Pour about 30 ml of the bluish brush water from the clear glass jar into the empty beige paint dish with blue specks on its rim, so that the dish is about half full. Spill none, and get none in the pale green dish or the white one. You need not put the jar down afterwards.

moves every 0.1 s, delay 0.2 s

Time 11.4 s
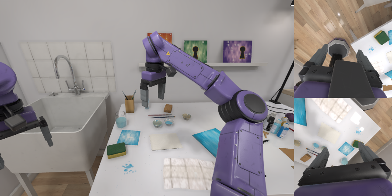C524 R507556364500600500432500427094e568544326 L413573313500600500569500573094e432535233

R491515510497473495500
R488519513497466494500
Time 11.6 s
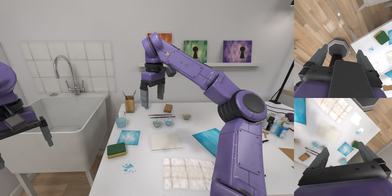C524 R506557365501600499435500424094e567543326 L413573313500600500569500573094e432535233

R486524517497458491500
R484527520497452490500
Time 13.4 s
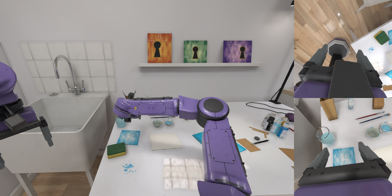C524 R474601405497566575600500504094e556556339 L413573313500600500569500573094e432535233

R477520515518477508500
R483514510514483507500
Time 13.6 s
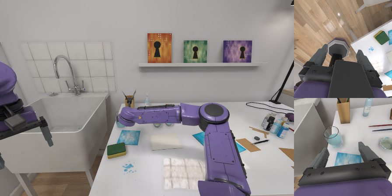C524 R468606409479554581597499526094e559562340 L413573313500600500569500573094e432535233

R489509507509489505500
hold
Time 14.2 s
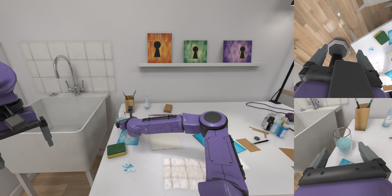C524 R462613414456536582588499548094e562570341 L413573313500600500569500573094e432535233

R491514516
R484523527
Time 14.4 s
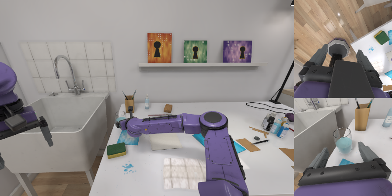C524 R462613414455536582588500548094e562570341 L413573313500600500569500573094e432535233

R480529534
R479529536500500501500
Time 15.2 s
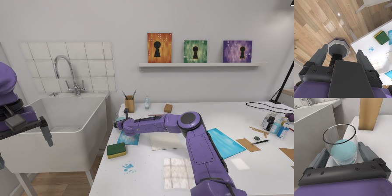C524 R452626432455536582588500548094e543574346 L413573313500600500569500573094e432535233

hold
hold
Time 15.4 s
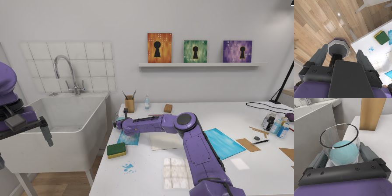C524 R451627434455536582588500548094e540575346 L413573313500600500569500573094e432535233

R500500500500500500466
hold
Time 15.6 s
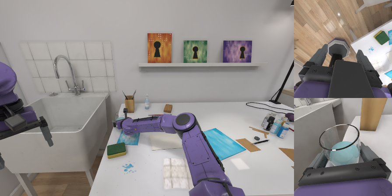C524 R450627434455536582588500548094e539575346 L413573313500600500569500573094e432535233

R500500500
hold
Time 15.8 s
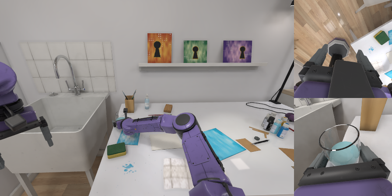C524 R450627435455535582588501548078e539575346 L413573313500600500569500573094e432535233

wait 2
R500496500
R500492500
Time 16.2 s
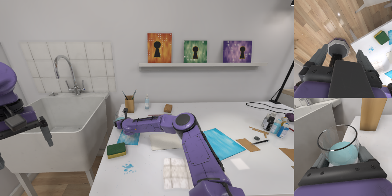C524 R450627435455535582588501548079e539575346 L413573313500600500569500573094e432535233

R501484500
R502477500
R507472500500501500500
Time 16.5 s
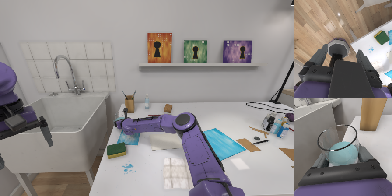C524 R450626435455536582588500548079e539574346 L413573313500600500569500573094e432535233

R513469501501502499500
R521470502501503498500
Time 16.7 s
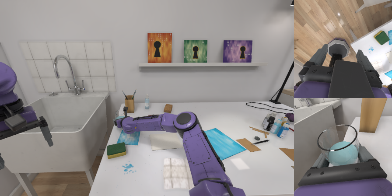C524 R451624434455536582588500548079e540573346 L413573313500600500569500573094e432535233

R528472504502503497500
R533476504502504496500
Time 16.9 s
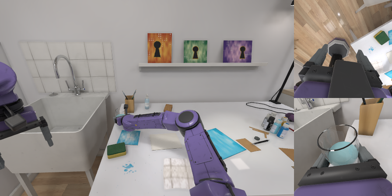C524 R452619435456536582588500547079e542571345 L413573313500600500569500573094e432535233

R536480505503504495500
R539484505503505495500
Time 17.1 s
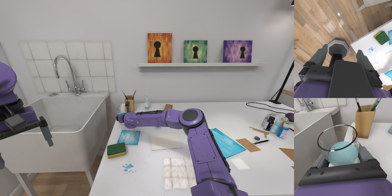C524 R456615435458536583589499546079e545569345 L413573313500600500569500573094e432535233

R540487505503505494500
R543490505502506494500
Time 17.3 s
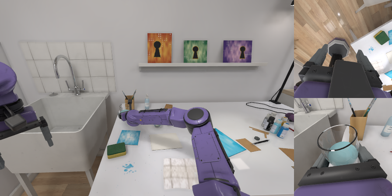C524 R461611436461535585590496544079e549567344 L413573313500600500569500573094e432535233

R543491506502506494500
R545494506503506494500
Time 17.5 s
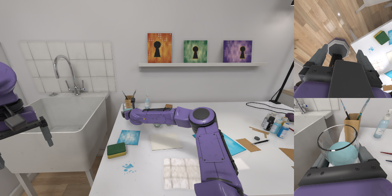C524 R468609437464535586591492541079e554567343 L413573313500600500569500573094e432535233

R546495506503505493500
R547496506503505493500
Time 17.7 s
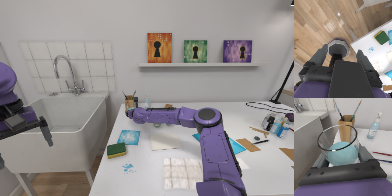C524 R475608438468535588592489538079e558567342 L413573313500600500569500573094e432535233

R548497506502506493500
R549497506502506493500
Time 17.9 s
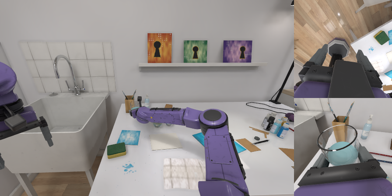C524 R482607439472535589592485535079e563568340 L413573313500600500569500573094e432535233

R550498506503507492500
R551498507503506492500
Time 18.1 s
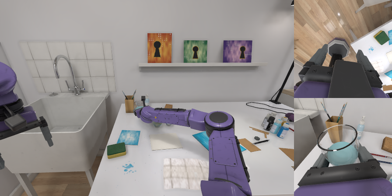C524 R489607440475535590593481533079e567569339 L413573313500600500569500573094e432535233

R552499507503507492500
R552499507502507492500
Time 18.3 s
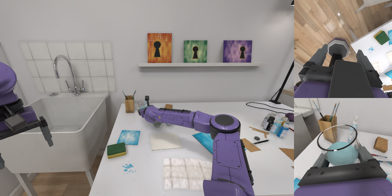C524 R497607441480535592593477529079e572572337 L413573313500600500569500573094e432535233

R552501506502507492500
R553501506502507492500
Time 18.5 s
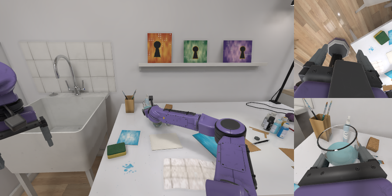C524 R506606442485534593593472526079e576576335 L413573313500600500569500573094e432535233

R555501506502507492500
R556501506502507492500e516534486
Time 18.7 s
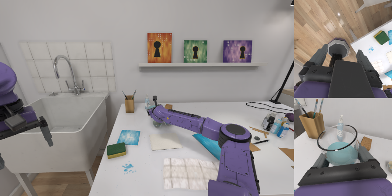C524 R514607443490534593592468522079e580581333 L413573313500600500569500573094e432535233

R557501506502507492500e514531485
R557501507502507491500e512526485
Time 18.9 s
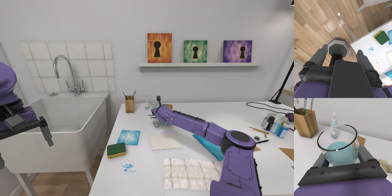C524 R522607444494533594591464518079e583587331 L413573313500600500569500573094e432535233

R558502507501507491500
R558502507501508491500
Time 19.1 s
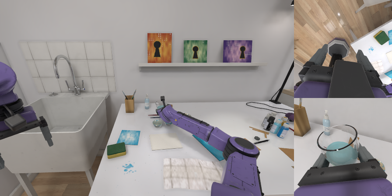C524 R531607445499533595590459515079e585592329 L413573313500600500569500573094e432535233

R559504506501508491500
R559503506501508491500
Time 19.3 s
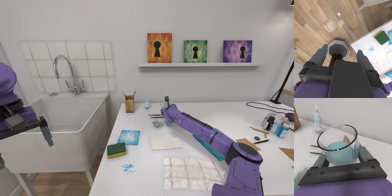C524 R540608446504532595589455511079e587596326 L413573313500600500569500573094e432535233

R560503506501507491500
R560503506501507491500
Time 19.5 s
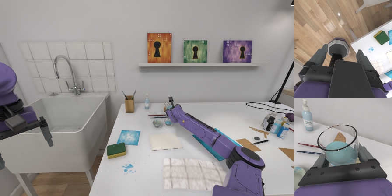C524 R550609447510531594587451507079e588599324 L413573313500600500569500573094e432535233

R561504506500507491500
R561505506500508491500
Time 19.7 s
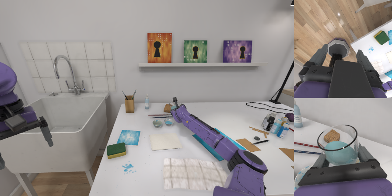C524 R559609448515530594584446504079e589602323 L413573313500600500569500573094e432535233

R560505506500508491500
R558505505500508491500
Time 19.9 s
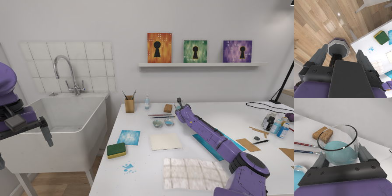C524 R569610450520529594582442501079e590603321 L413573313500600500569500573094e432535233

R553504505500507492500
R545503504500506493500
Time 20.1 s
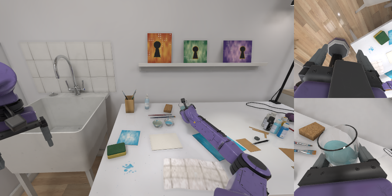C524 R578611451526528592579438497079e591604320 L413573313500600500569500573094e432535233

R537502503500505494500
R528501502
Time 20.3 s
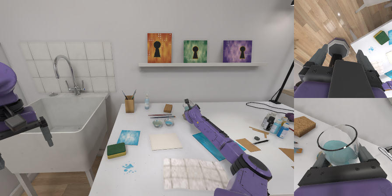C524 R587613452531527591575435494079e591604320 L413573313500600500569500573094e432535233

R520501501500502497500
hold
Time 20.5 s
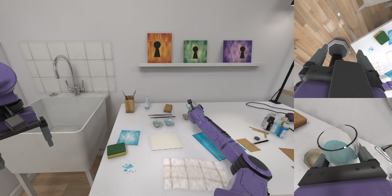C524 R594613452534526590573432492079e591603320 L413573313500600500569500573094e432535233

R505499500500501499500
hold
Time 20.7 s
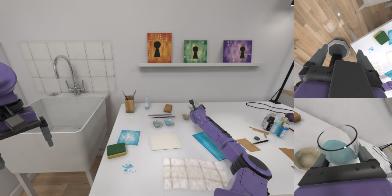C524 R598614453536526590572431491079e591603320 L413573313500600500569500573094e432535233

hold
hold
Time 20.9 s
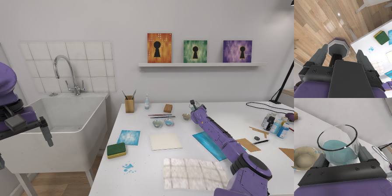C524 R599614453536525590571430491079e591603320 L413573313500600500569500573094e432535233

hold
hold
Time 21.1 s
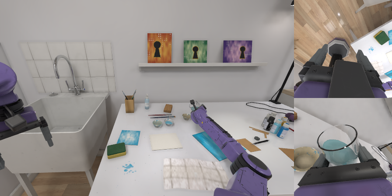C524 R599614453537525589571430491079e591603320 L413573313500600500569500573094e432535233

hold
R499498498
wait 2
R500498499
hold
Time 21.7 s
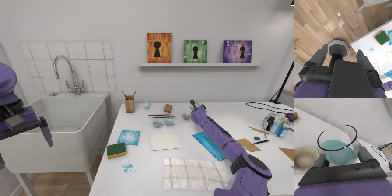C524 R599614453537525589571430491079e591603320 L413573313500600500569500573094e432535233

hold
R498503500499500490500
R497507500498500480500
R498506499496500471500
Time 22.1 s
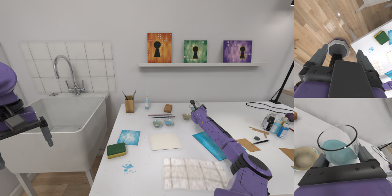C524 R599614453537525589571430491079e591603320 L413573313500600500569500573094e432535233

R501502499496500470500
R501497499497500477500
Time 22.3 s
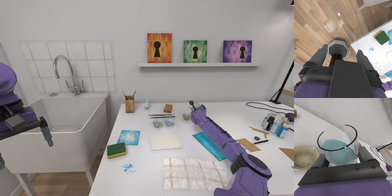C524 R599615453539523589565425491079e591603321 L413573313500600500569500573094e432535233

R501496499498500486500
hold
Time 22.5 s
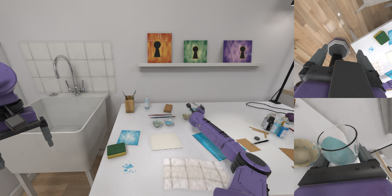C524 R599616453542518589551414493079e591601321 L413573313500600500569500573094e432535233

R500497499500500497500
R499497499500500498500
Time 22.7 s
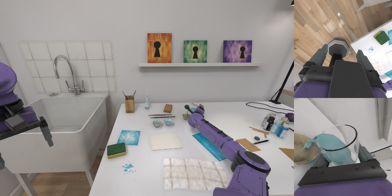C524 R599615453544515588542409495079e591600322 L413573313500600500569500573094e432535233

R499497499500500498500
R498497500500500498500
